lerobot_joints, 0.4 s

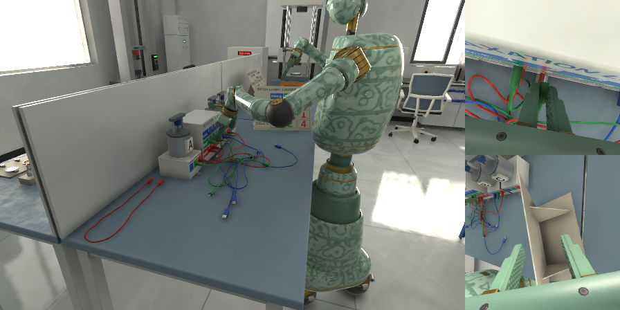R joints -15 68 51 106 -111 121 141, 353 -458 314, 35 55 -75, 26 -83 -49, 50. L joints 58 44 -64 99 75 -94 79, 544 239 93, 39 0 -92, 1 -100 0, 11. Torso joints 386. Base. Camera 148 1287 499, 27 -87 -40, -95 -30 1
{"right_j1.pos": -14.9, "right_j2.pos": 67.8, "right_j3.pos": 51.2, "right_j4.pos": 106.4, "right_j5.pos": -111.1, "right_j6.pos": 120.6, "right_j7.pos": 141.0, "right_grip.pos": 46, "left_j1.pos": 58.2, "left_j2.pos": 43.7, "left_j3.pos": -63.6, "left_j4.pos": 99.5, "left_j5.pos": 75.4, "left_j6.pos": -94.0, "left_j7.pos": 78.9, "left_grip.pos": 10, "t1.pos": 385.6, "forward.pos": 0.0, "left.pos": 0.0, "turn_left.pos": 0.0}

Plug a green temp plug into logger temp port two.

{"right_j1.pos": -14.8, "right_j2.pos": 67.9, "right_j3.pos": 51.1, "right_j4.pos": 106.4, "right_j5.pos": -111.1, "right_j6.pos": 120.5, "right_j7.pos": 141.1, "right_grip.pos": 46, "left_j1.pos": 58.4, "left_j2.pos": 43.2, "left_j3.pos": -63.5, "left_j4.pos": 98.5, "left_j5.pos": 75.2, "left_j6.pos": -93.7, "left_j7.pos": 78.3, "left_grip.pos": 0, "t1.pos": 385.6, "forward.pos": 0.0, "left.pos": 0.0, "turn_left.pos": 0.0}
